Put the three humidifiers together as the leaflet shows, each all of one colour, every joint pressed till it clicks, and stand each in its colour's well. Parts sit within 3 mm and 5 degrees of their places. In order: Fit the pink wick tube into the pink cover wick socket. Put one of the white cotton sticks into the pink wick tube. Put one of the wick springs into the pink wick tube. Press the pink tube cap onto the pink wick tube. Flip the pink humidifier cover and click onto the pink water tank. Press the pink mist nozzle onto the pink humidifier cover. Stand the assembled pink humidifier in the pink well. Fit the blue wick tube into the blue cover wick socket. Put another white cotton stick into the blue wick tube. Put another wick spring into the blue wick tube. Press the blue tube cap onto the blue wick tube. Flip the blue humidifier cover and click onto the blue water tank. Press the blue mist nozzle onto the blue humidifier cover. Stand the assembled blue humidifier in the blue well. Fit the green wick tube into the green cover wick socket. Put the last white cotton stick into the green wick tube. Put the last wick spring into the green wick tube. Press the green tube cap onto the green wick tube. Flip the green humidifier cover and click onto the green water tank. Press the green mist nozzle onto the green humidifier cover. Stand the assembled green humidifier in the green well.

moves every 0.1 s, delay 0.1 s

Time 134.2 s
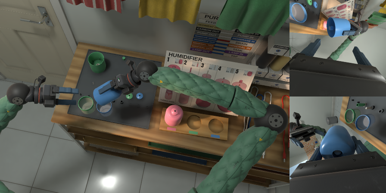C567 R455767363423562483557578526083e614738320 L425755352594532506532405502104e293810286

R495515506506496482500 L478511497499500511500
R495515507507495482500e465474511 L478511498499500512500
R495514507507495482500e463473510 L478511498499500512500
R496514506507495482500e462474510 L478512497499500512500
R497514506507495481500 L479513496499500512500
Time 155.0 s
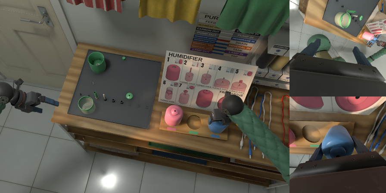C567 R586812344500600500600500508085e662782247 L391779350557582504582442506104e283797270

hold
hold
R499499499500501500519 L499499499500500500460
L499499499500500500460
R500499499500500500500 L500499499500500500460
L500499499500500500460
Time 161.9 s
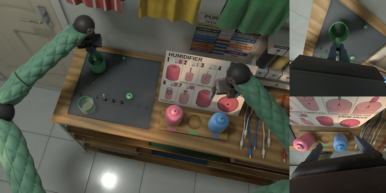C567 R585781364500600500600500507104e656760265 L432787426500600499600500507011e347757335

L499505503
L499503500
L500502499
hold
hold
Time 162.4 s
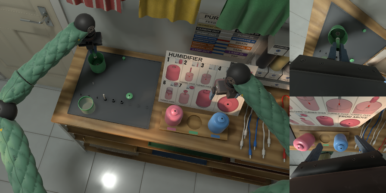C567 R585781364500600500600500507104e656760265 L432789429500600500600500507011e349758336

hold
L499512498
L499527498
L498540498
L499543499
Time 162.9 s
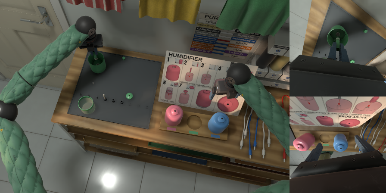C567 R585781363500600500600500507104e656760265 L432795429500600500600500507011e348761337

L499533499500500499500
L499521498
L499510498
L499507498
L500506499
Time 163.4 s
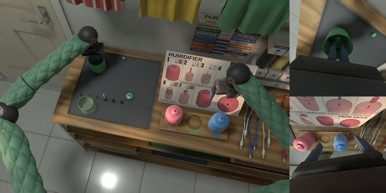C567 R585781364500600500600500507104e656760265 L432811429500600500600500507011e345769337

L499507499
L499508500
L499509500
L499505500
L499500499
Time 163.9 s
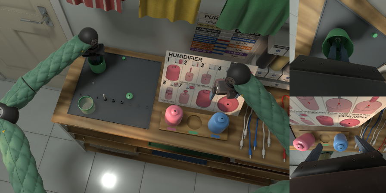C567 R585780363500600500600500507104e656760265 L432812429500600500600500507011e345770337

L499499499
hold
hold
hold
L499499499500500500516
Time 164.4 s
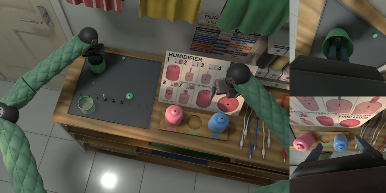C567 R585781364500600500600500507104e656760265 L432812429500600500600500507011e345770337

hold
hold
hold
L500496498
L500483497
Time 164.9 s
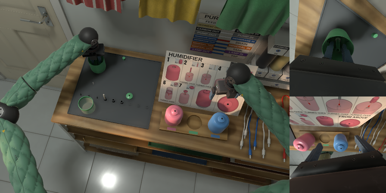C567 R585781364500600500600500507104e656760265 L432812429500600500600500507027e345770337

L501471492
L506471474
L510479454e488490492
L513487443
L513491442
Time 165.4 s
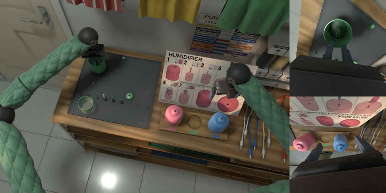C567 R585781364500600500600500507104e656760265 L434802419500600500600500507027e342765334

L514497442
L514499442
L513506443
L512513448e493504496
L508517465e497506499
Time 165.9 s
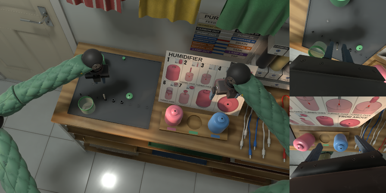C567 R585781364500600500600500507104e656760265 L442801390500600501600500507027e332764328

L503516484e500511502
L500512495e502510503
L499506499e503506503
hold
L500499498
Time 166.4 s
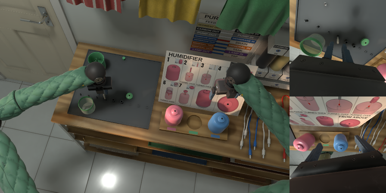C567 R585781364500600500600500507104e656760265 L444808381500600500600500507027e330767327

hold
L499499499
hold
hold
L499507499
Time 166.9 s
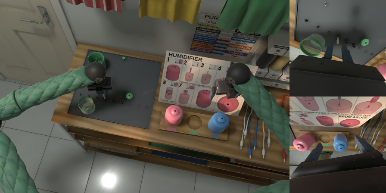C567 R585781364500600500600500507104e656760265 L444808381500600500600500507027e330767327

L499515499
L499516499
L499510499
L500505498
L500502498
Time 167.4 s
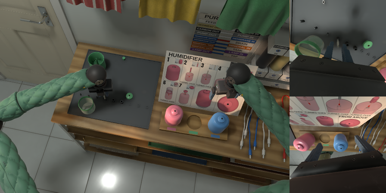C567 R585781364500600500600500507104e656760265 L444815381500600500600500507027e330770327

hold
hold
hold
L499498499500500500473
hold
hold
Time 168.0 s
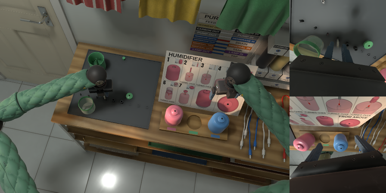C567 R585781364500600500600500507104e656760265 L444815381500600500600500507015e330770327

hold
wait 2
L499495499
L499487499
L499474502
L498460506
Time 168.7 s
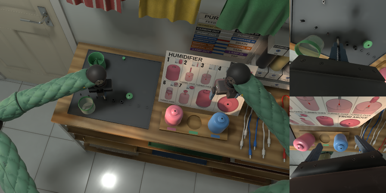C567 R585781364500600500600500507104e656760265 L444813381500600500600500507006e330769327

L494456518
L490463534e515483507
L487472547
L486478551
L486482551
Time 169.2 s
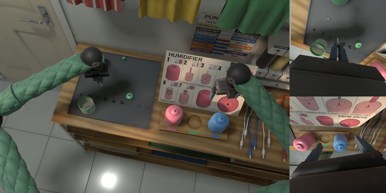C567 R585781364500600500600500507104e656760265 L441795394500600499600500507006e334761329

L485482552
L485483552
L485486552
L488492543
L492500527
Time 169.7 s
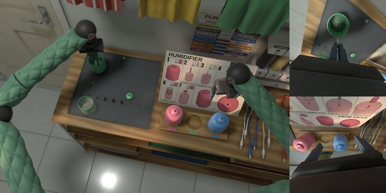C567 R585781364500600500600500507104e656760265 L434787421501600499600499507006e345758335

L495505511
L498504502
L499501499
hold
hold
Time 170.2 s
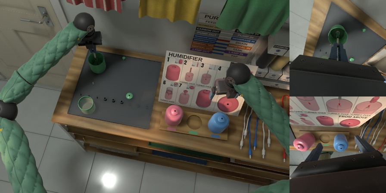C567 R585781364500600500600500507104e656760265 L432788429500600500600500507006e349759337

hold
L499499499
L499502499
L499509499e505503503
L499512499e504506503
L499510499
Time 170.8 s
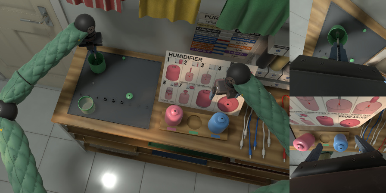C567 R585781364500600500600500507104e656760265 L432791429500600500600500507006e348759337

L499511498
L499516498
L499521499
L499523499
L499521499
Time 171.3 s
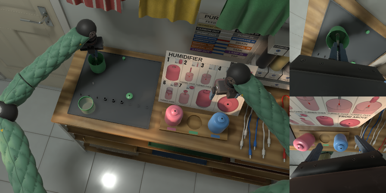C567 R585781364500600500600500507104e656760265 L432799429500600500600500507006e347763337

L499516499
L499510499
hold
hold
hold
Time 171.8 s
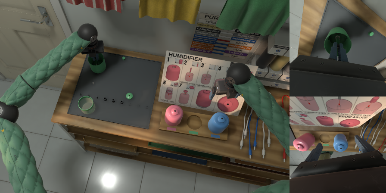C567 R585781364500600500600500507104e656760265 L432806429500600500600500507006e346767337

L499499498501500500515
hold
hold
hold
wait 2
L498493495
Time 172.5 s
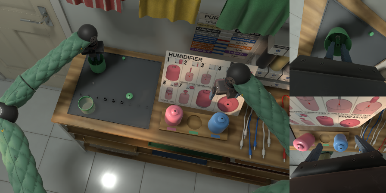C567 R585781364500600500600500507104e656760265 L432806429500600500600500507021e346767337

L497483489
L494480476
L491487459
L487503451
L487519452e471510483
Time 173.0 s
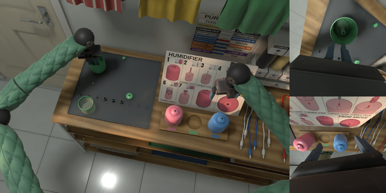C567 R585781364500600500600500507104e656760265 L429801417500600501600500507021e339765332

L491534464e478518488
L495545479499500500500e488523495
L498542491
L499529497
L500514498
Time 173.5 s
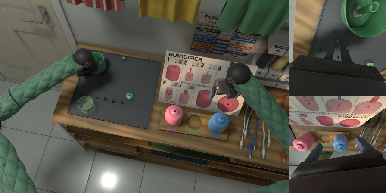C567 R585781364500600500600500507104e656760265 L426819405500600500600500507021e327772326

L499506498
hold
hold
hold
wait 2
L500507499
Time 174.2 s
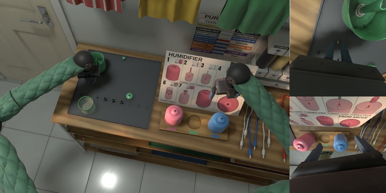C567 R585781364500600500600500507104e656760265 L426822404500600500600500507021e327775326

L500514500
L499514500
L499509499
L499504498
L500501499
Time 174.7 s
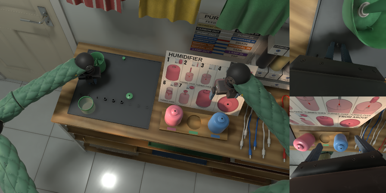C567 R585781364500600500600500507104e656760265 L426827405500600500600500507021e327777326

hold
hold
hold
L499499499500500500479
hold
hold
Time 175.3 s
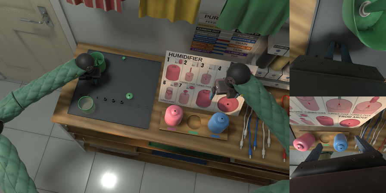C567 R585781364500600500600500507104e656760265 L426828405500600500600500507021e327778326

L499498499
hold
hold
L499495499
L499489499
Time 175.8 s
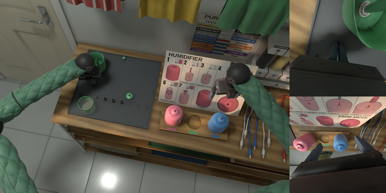C567 R585781364500600500600500507104e656760265 L426828405500600500600500507006e327778326

L500476500
L500462500
L501453505
L503451513e517478509
L505458524
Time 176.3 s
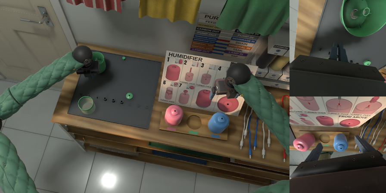C567 R585781363500600500600500507104e656760265 L427812406500600500600500507006e328772327

L507466535
L509477541
L509485544
L507494535
L503503518
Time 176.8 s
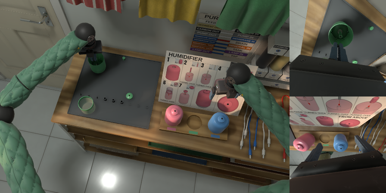C567 R585781364500600500600500507104e656760265 L431798426500600499600500507006e343764335

L500506505
L498504500
L499502499
hold
hold
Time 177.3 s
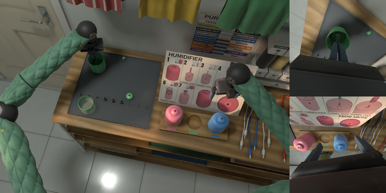C567 R585780363500600500600500507104e656760265 L432801429500600500600500507006e347764337

hold
hold
L499503499
L499508499
L499510499
L499507499
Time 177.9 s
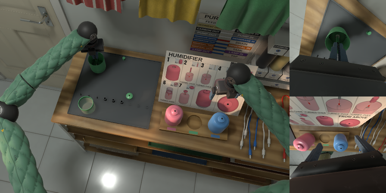C567 R585781364500600500600500507104e656760265 L432803429500600500600500507006e347766337

L499504499
L499503498
hold
L500500499
hold
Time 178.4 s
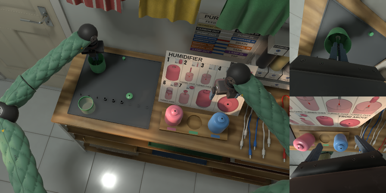C567 R585781364500600500600500507104e656760265 L432806429500600500600500507006e346767337

hold
L499498499500500500528
hold
hold
hold
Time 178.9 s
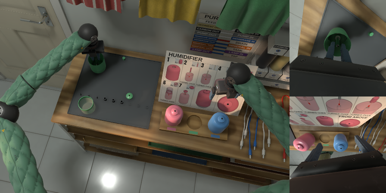C567 R585781364500600500600500507104e656760265 L432806429500600500600500507031e346767337

L500497499
L506489501501500499500
L515481505502500500500
L530482511503500500500
L544489516504500500500
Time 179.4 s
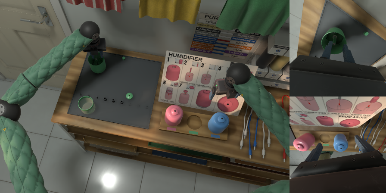C567 R585780364500600500600500507104e656760265 L436801431500600502600500507034e349765338

L549498519504500500500e551497520
L549503520505500501500
L545513518505500500500
L540525515505500500500
L526537510504500500500
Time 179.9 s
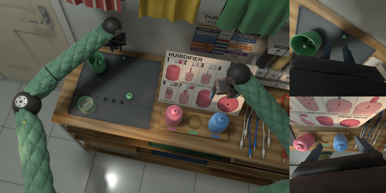C567 R585781364500600500600500507104e656760265 L461804441500600509600500507034e370763346

L512542505503500500500
L502534501
L501521499
L500507498
L500503498
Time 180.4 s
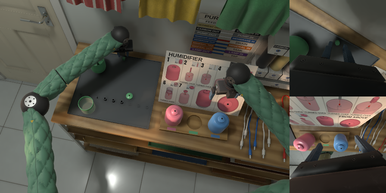C567 R585781364500600500600500507104e656759265 L467820444499599512600500507034e376771348

L499500499
hold
hold
hold
L499508499
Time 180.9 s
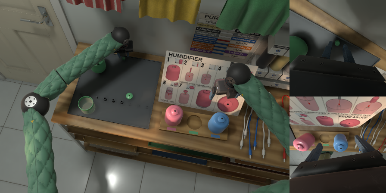C567 R585781364500600500600500507104e656759265 L467821443499599512600500507034e376772348

L499517499
L498518499
L498510499
L499505498
hold
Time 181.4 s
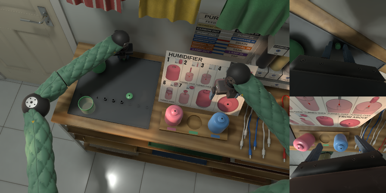C567 R585781364500600500600500507104e656759265 L467828444499599512600500507034e375776349

L499499499
hold
L499499499
hold
L500498499501500500466
L499498499
hold
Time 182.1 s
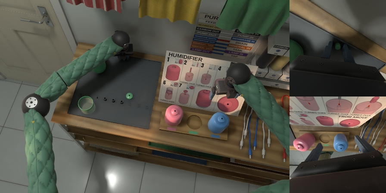C567 R585781364500600500600500507104e656760265 L467828444499599513600500507034e375776349

hold
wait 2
L500497499
L500492499
L499484499
L497469498
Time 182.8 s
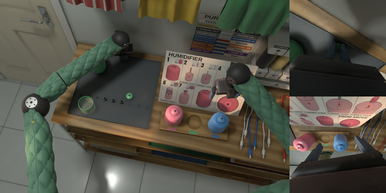C567 R585781364500600500600500507104e656760265 L467828444499599513600500507017e375775349

L494457497
L487452493
L478456489
L466463486
L458472483
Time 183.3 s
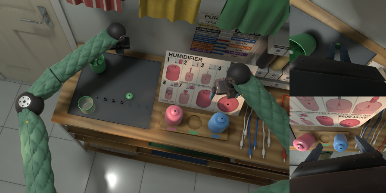C567 R585781364500600500600500507104e656760265 L462808441499599513600500507016e371766346

L454480481
L454486480499500500500
L454491480
L459496482
L472502488
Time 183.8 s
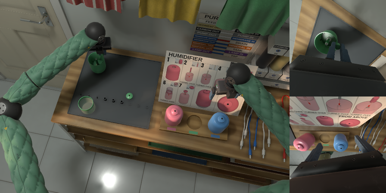C567 R585781364500600500600500507104e656760265 L439799432499599513600500507016e349763338

L487506494
L498506498
hold
L499500499
hold
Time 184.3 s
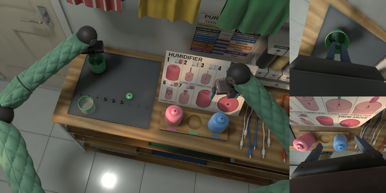C567 R585781364500600500600500507104e656760265 L432801429499599512600500507016e343764335

hold
hold
hold
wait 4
L500505499
L500510499
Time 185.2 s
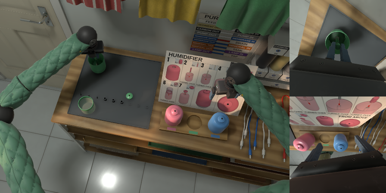C567 R585781364500600500600500507104e656760265 L432801429499599512600500507016e343764335

L499511499
L498507499e504505503
L499506499e505503503
L500505499
L500506499
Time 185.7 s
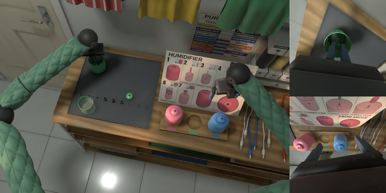C567 R585781364500600500600500507104e656760265 L432806429499599512600500507016e342766335

L499507499
L499504499
L500499499
hold
hold
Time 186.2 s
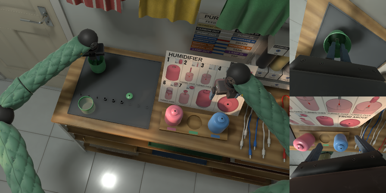C567 R585781364500600500600500507104e656760265 L432807430499599512600500507016e342766335

L499499498
hold
L499499499500500500530
hold
hold
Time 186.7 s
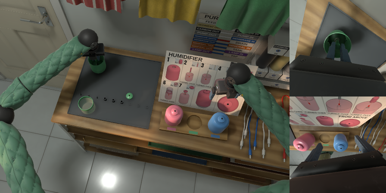C567 R585781364500600500600500507104e656760265 L432807430499599512600500507016e342766335

L499498498
L499497498
L499493499498500499500
L500490499496500499500
L500489499494500499500
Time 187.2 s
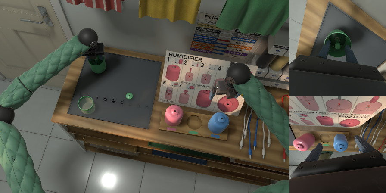C567 R585781364500600500600500507104e656760265 L432805430500599510600500507046e342766335

L500491499492500500500
L499494499493500500500
L500496499496500500500
hold
hold
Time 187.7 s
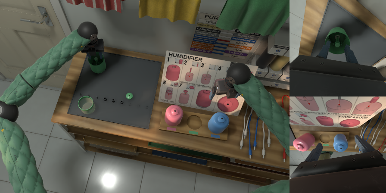C567 R585781364500600500600500507104e656760265 L432803430500600500600500507046e347765337

hold
L499499499500500499540
L499499499500500499540
L499499499500500500540
L499498499500500500540
L499498499500500500526
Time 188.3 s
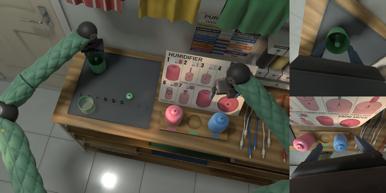C567 R585781364500600500600500507104e656760265 L432803430500600500600500507078e347765337

hold
L499501498
L499511498
L499520498
L499521498
